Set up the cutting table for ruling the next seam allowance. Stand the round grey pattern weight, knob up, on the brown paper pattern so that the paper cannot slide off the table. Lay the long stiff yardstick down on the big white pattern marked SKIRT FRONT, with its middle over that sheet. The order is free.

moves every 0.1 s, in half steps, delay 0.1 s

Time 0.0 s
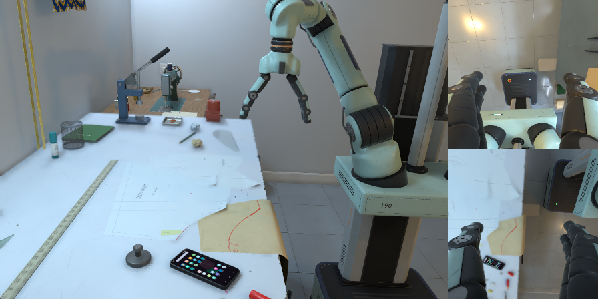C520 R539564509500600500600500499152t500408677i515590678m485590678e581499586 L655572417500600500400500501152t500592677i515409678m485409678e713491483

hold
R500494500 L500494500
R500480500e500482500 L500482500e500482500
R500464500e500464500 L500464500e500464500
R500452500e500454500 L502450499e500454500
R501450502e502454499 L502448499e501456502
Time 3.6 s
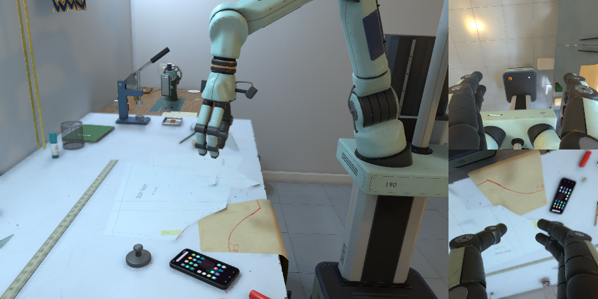C520 R493576460492599493452490413056t500458677i515536678m485536678e576475499 L655555417500600500400500501152t500592677i515409678m485409678e713473483

R455528453492558500500t500502500i500499500m500499500
R455530453492558500500t500505500
R455530455492558500500
R455528455489558499500
R455528455489556499500i500501500m500501500
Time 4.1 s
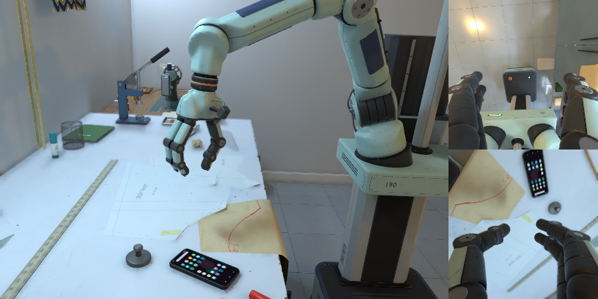C520 R482583449489599492417486446049t500463677i515535678m485535678e571489481 L655555417500600500400500501152t500592677i515409678m485409678e713473483

R453530455489556499500e476564447
R455530453489558499500
R455528453489558497500
R455528453487556498500
R453530455487556500500
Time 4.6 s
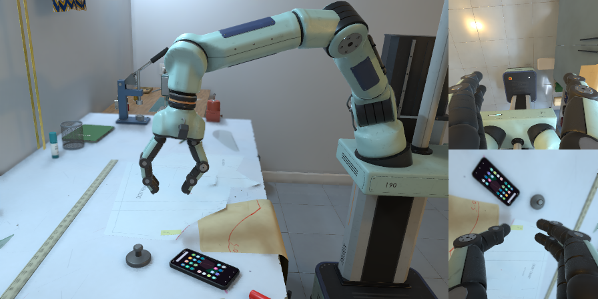C520 R470590437487599490401486496050t500463677i515535678m485535678e563507469 L655555417500600500400500501152t500592677i515409678m485409678e713474483

R455530455489556499500
R456526457489554499500
R458524458489552499500
R465522465491544498500
R471518471492534500500
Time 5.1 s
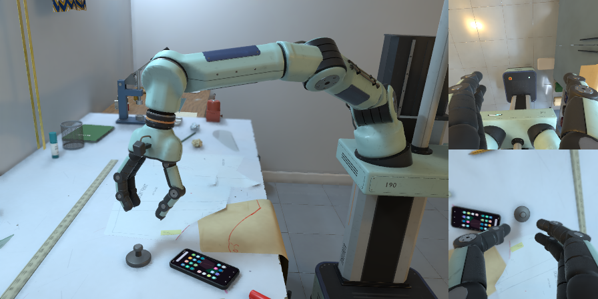C520 R458598425484598489412490546050t500463677i515535678m485535678e552526466 L655555417500600500400500501152t500592677i515409678m485409678e713474483

R482510482494520500500
hold
R500498500498502501500
hold
R500500500
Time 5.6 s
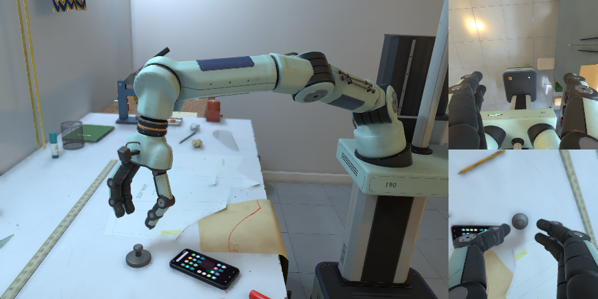C520 R457599423483598488415492552050t500463677i515535678m485535678e550530467 L655555417500600500400500501152t500592677i515409678m485409678e713474483

Rt500501500i500499500m500499500
R500518500t500504500i500496500m500496500
R502542499t500505500i500495500m500495500
R504560499t500505500i500495500m500495500
R502566499t500502500i500499500m500499500
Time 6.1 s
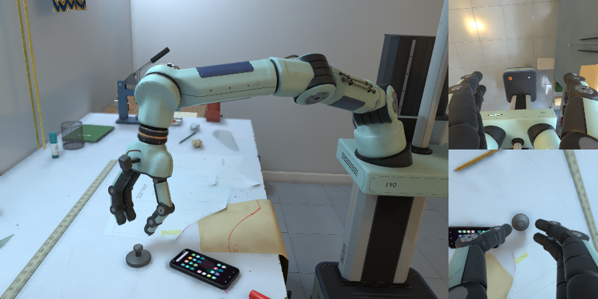C520 R457606423483598488415492552041t500468676i515531678m485531678e551532465 L655555417500600500400500501152t500592677i515409678m485409678e713474483

R502558499501498502500t500508498i500494499m500494499e504526484
R499548498t500501500i500498500m500498500e502526487
R497538497t500506499i500495499m500495499
R496528499t500498501i500501501m500501501
R498518501
